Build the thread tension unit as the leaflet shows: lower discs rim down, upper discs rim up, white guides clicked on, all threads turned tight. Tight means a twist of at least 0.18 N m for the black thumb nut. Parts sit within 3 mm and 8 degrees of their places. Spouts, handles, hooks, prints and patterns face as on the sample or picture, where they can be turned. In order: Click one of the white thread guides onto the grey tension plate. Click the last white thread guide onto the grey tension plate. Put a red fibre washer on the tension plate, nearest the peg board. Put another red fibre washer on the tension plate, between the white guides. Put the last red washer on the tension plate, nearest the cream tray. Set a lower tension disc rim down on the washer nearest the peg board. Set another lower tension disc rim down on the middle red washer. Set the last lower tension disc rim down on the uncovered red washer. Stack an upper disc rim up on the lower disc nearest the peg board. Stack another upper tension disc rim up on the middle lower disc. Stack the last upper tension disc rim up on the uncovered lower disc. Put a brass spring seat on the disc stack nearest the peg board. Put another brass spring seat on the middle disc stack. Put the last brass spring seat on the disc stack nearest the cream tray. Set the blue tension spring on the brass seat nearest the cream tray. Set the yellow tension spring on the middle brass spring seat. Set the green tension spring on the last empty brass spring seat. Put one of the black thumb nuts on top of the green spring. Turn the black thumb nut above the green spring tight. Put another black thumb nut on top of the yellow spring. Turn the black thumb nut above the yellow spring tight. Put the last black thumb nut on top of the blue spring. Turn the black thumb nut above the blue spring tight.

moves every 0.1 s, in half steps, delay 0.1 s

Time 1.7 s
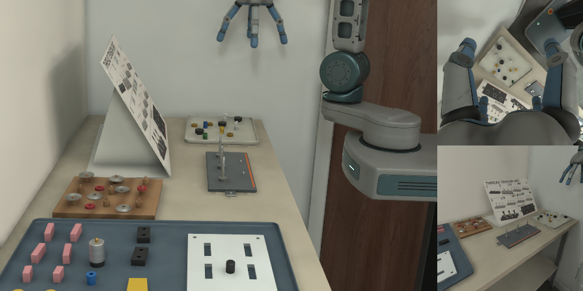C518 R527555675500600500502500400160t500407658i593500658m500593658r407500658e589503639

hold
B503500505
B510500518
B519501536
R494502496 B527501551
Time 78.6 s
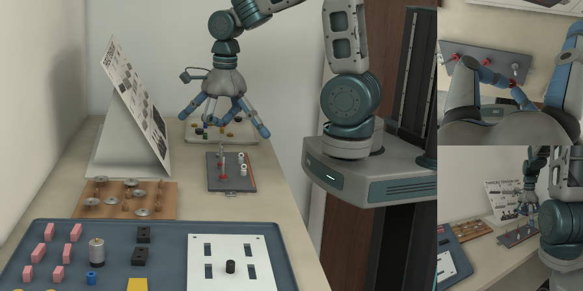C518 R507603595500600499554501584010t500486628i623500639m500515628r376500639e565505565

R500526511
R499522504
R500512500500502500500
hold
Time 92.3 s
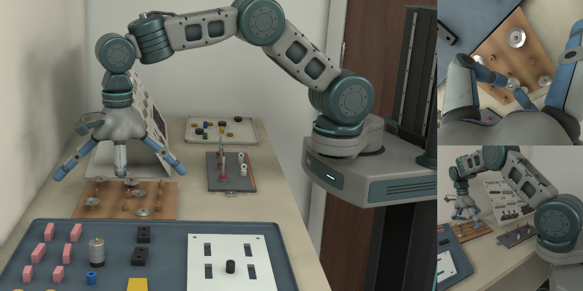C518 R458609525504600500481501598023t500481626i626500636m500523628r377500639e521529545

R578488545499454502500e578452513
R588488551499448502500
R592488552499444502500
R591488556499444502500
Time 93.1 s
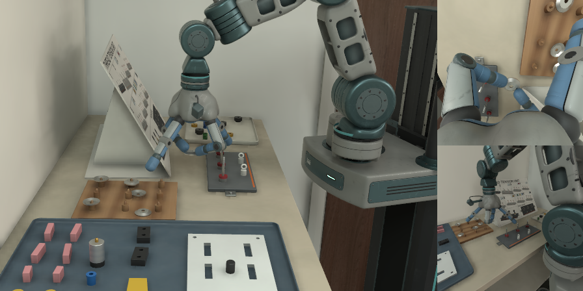C518 R494604546499600499420500559023t500481626i626500636m500523628r377500638e557508554

R562500547
R552506540
R536512530
R523518519
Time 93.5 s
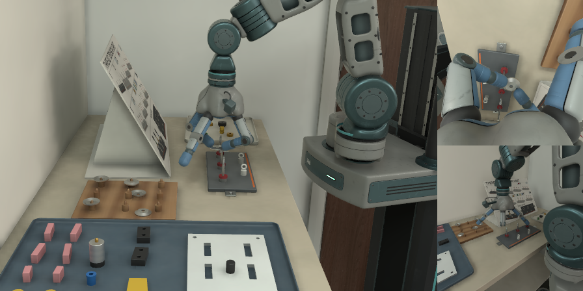C518 R505604555499600499417500555023t500481626i626500636m500523628r377500638e569505557

R511520510
R505518504
R501510503
R500504500
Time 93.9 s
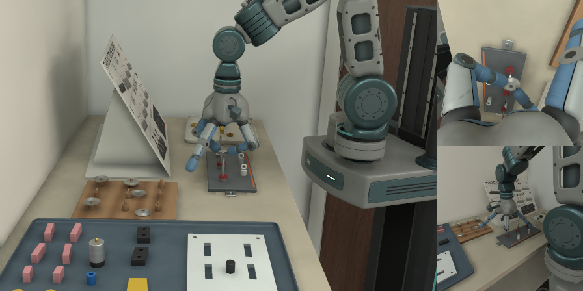C518 R509609558500600500417500556023t500481626i626500636m500523628r377500638e570505557

hold
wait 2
R500500500
R503504499
R504506499
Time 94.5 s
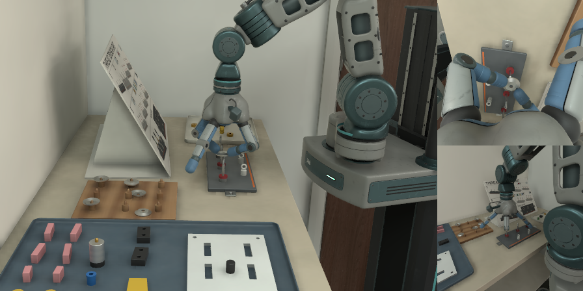C518 R509609558500600500417500556023t500481626i626500636m500523628r377500638e570505557

R504506499
R500506500
R498508499
R500508500
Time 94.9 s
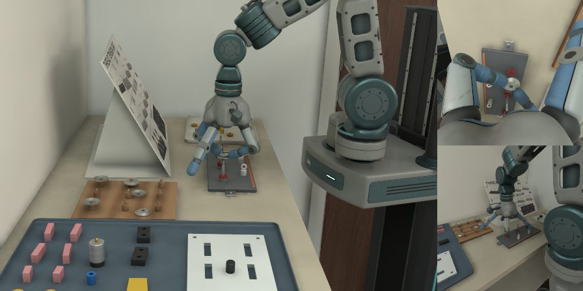C518 R509610558500600500417500556023t500481626i626500636m500523628r377500638e569505557

R502506501
R500508500
R500510500
R500510500
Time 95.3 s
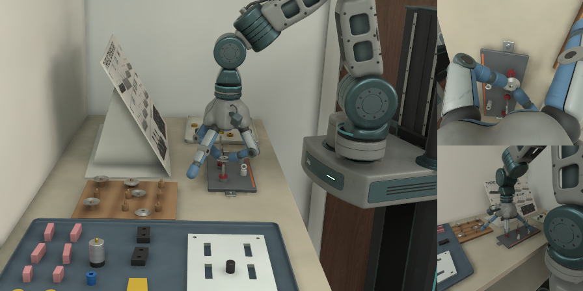C518 R510612558500600500417500556023t500481626i626500636m500523628r377500638e568505557

R499510502
R499512502
R500512500
R500510500
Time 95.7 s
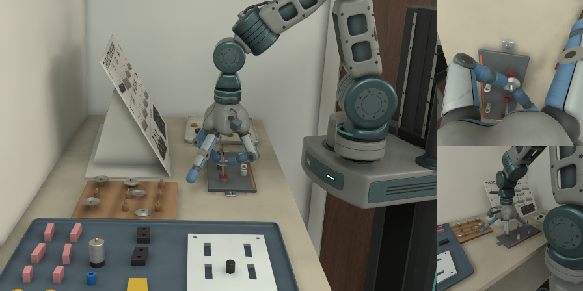C518 R509615558500600500417500556023t500481626i626500636m500523628r377500638e567505557

R500508500
R500506500
R500506500
R500508500
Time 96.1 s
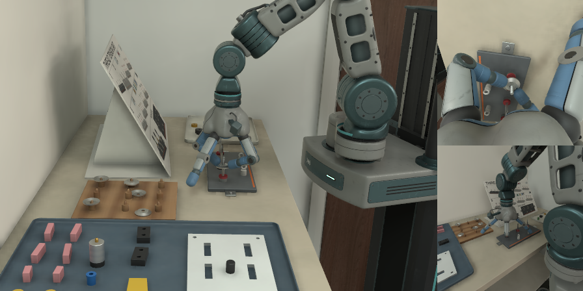C518 R510616558500600500417500556023t500481626i626500636m500523628r377500638e566506557

R500510500
R500510500
R500510500
R500512500
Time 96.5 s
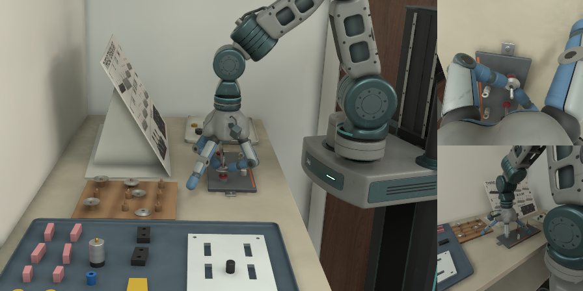C518 R510618558500600500417500556023t500481626i626500636m500523628r377500638e564506557

R500512500
R500510500
R500510500
R499510502
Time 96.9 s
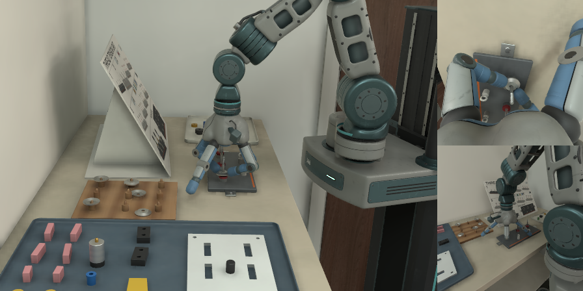C518 R509621558500600500417500556023t500481626i626500636m500523628r377500638e563507557

R499510502
hold
hold
hold
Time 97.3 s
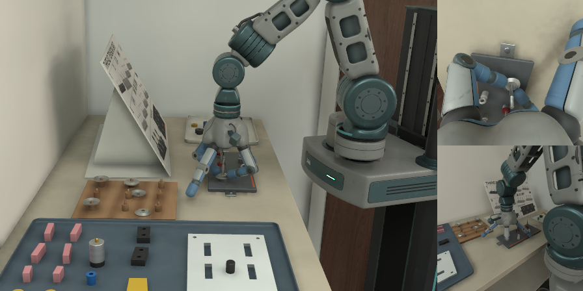C518 R509622558500600500417500556023t500481626i626500636m500523628r377500638e561507557

hold
Rt500501499m500499499
R500498500t500499500m500501500
Rt500497500m500503500
R500496500t500495500m500505500
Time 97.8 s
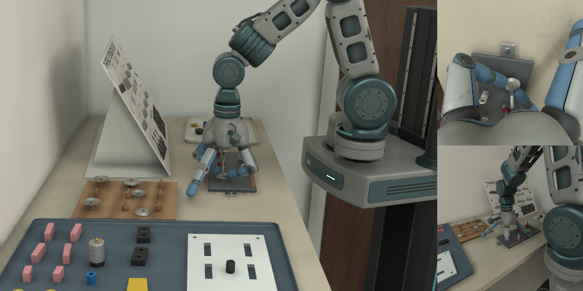C518 R509622558500600500417500556023t500480626i626500636m500523628r377500638e561507557

R500494500t500493501m500505500
R500482500t500494501i499500501
R500470500m500502499
R500454500r499500500
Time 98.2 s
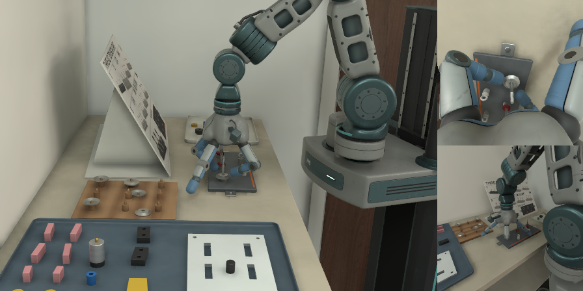C518 R509620558500600500417500556035t500474627i626500637m500528628r377500638e563507557

R499444497i499500501m500500499
R491450490
R479464482
R463480468
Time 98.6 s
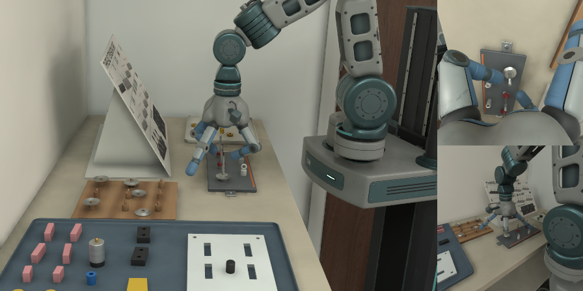C518 R508609556500600500417500556037t500472627i624500638m500528627r376500638e569505557

R450490457
R433496451
R418496450e435526481
R408498454500506500500
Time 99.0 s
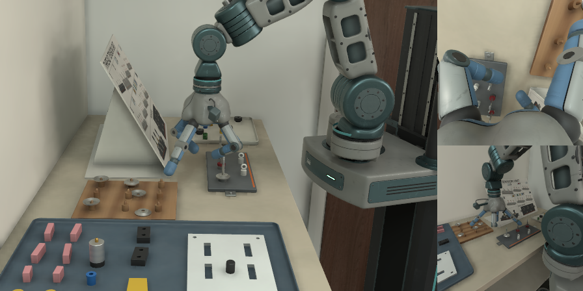C518 R496607547501600500417500556037t500472627i624500638m500528627r376500638e561507555

R402498461499512502500
R394500471499520502500
R396500476499526502500
R407502482499524502500
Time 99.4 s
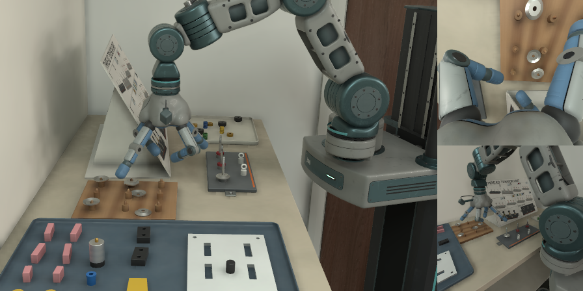C518 R475606539501600501424500565037t500472627i624500638m500528627r376500638e543514551

R422506487499520502500
R447512494497512501500
R470516496
R488510498
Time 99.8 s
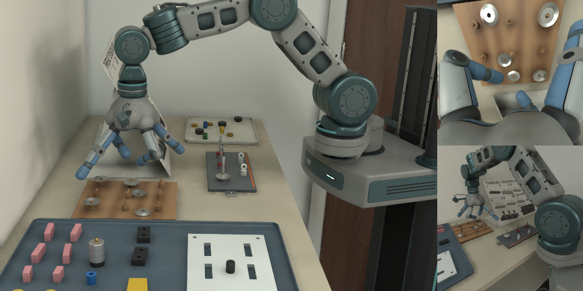C518 R460608536501600500432500574037t500472627i624500638m500528627r376500638e528522550

R496502501499500502500
hold
hold
hold
R499502502
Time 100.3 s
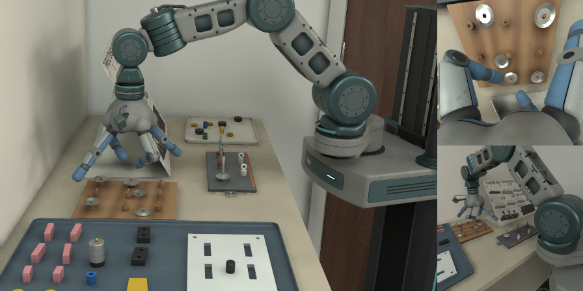C518 R459609536500600500432500574037t500472627i624500638m500528627r376500638e527522551

R500504506
R499506508
R499506510
R499508510
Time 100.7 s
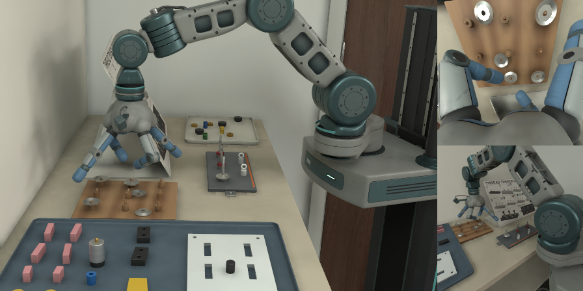C518 R459610537500600500432500573037t500472627i624500638m500528627r376500638e527523551

R499508510
R499508508
R500510506
R501510504
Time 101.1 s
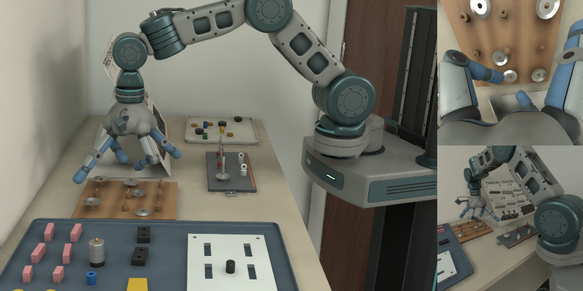C518 R459612539500600500432500574037t500472627i624500638m500528627r376500638e526523552

R499510504
R499510502
R501512503
R501512503
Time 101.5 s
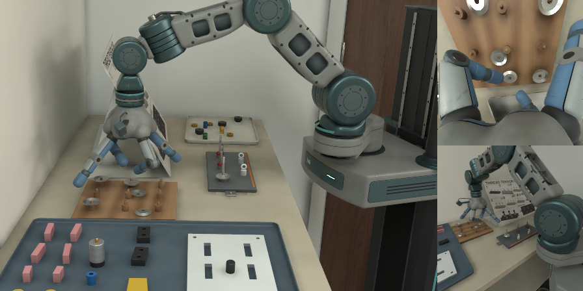C518 R459614540500600500432500574037t500472627i624500638m500528627r376500638e525523552

R499510504
R499510504
R499512504
R501512503
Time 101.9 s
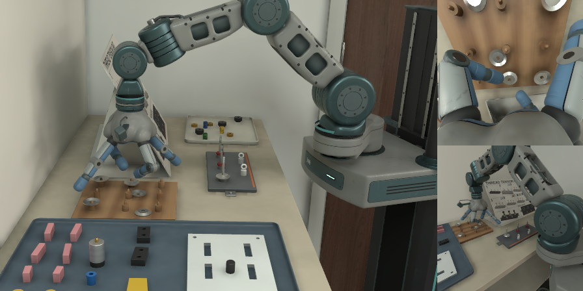C518 R459616541500600500432500573037t500472627i624500638m500528627r376500638e525524552

R502512501
R500510500
R500510500
R500512500
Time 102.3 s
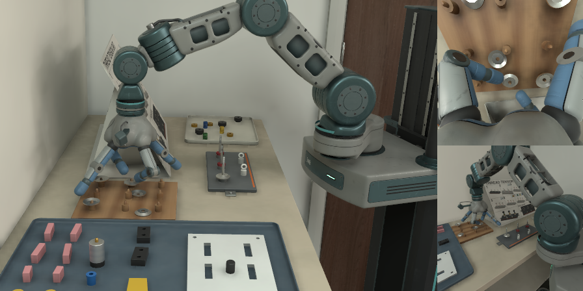C518 R459619541500600500432500573037t500472627i624500638m500528627r376500638e524525552

R500512500
R500510500
R499506502
hold
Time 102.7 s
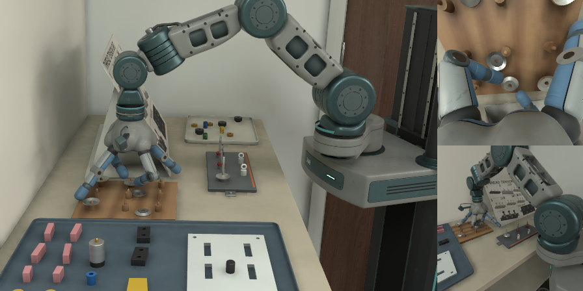C518 R459621541500600500432500573037t500472627i624500638m500528627r376500638e523526552

hold
R500500500
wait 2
Rt500505500m500495500
hold
Rt500505500m500495500
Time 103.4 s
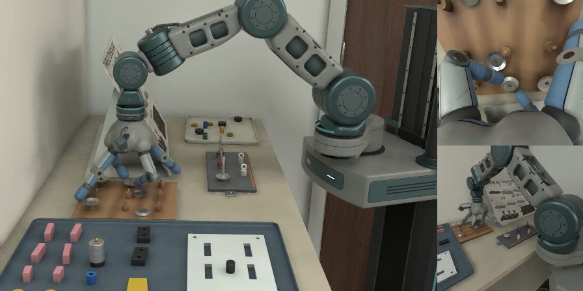C518 R459621541500600500432500573033t500474627i624500638m500526627r376500638e523526552

Rt500505500m500495500
Rt500505500m500495500
Rt500505500m500495500
Rt500500499m500498500
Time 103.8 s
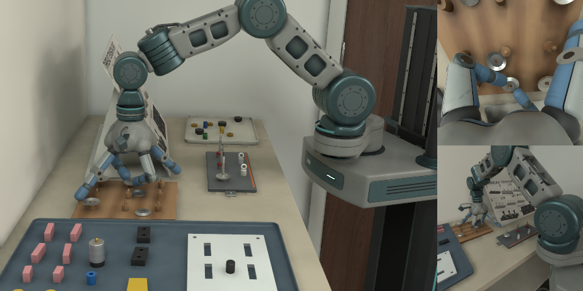C518 R459621541500600500432500573022t500480628i624500638m500521628r376500638e523526552

Rt500501498i499500501m500497497r501500501
Rt500503497i494500505m500495495r504500503
Rt500505496i493500506m500493493r507500506
R500500500m500493494
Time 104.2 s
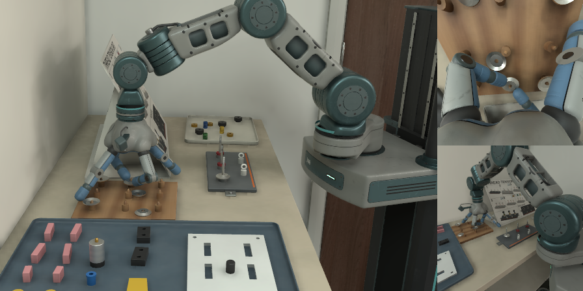C518 R459621541500600500432500573022t500480627i623500639m500521628r377500639e523526552

Ri493500505r507500505
Ri493500505r507500505
Ri493500505r507500505
Rt500505497i493500505r507500505
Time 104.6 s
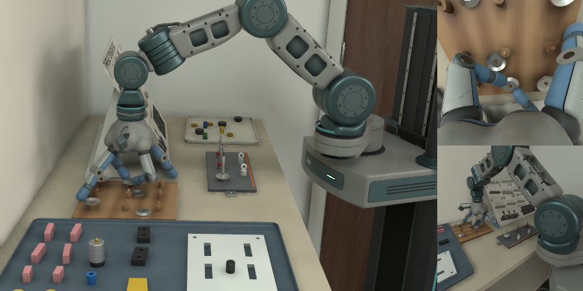C518 R459621541499600499432500574022t500480627i619500642m500521628r386500646e524525552

Ri506500495r495500496
Ri506500495r494500496
hold
Ri505500495r495500496
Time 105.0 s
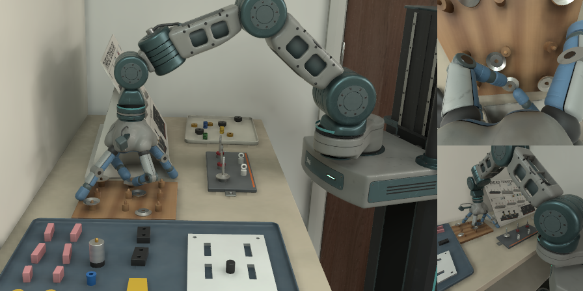C518 R459621541500600500432500574022t500480628i623500639m500521628r384500645e524525552

Rr498500498
Ri502500498r498500498
Rr497500497
hold
hold
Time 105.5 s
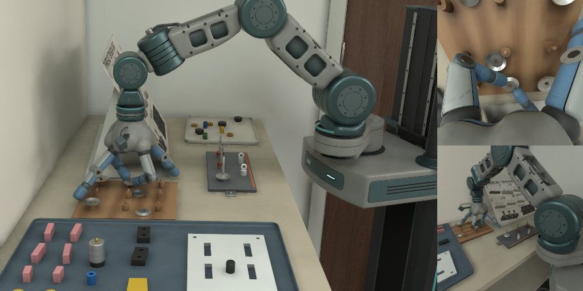C518 R459621541500600500432500573022t500480628i627500635m500521628r381500642e523526552

hold
R500492500
R500484500
R503470499
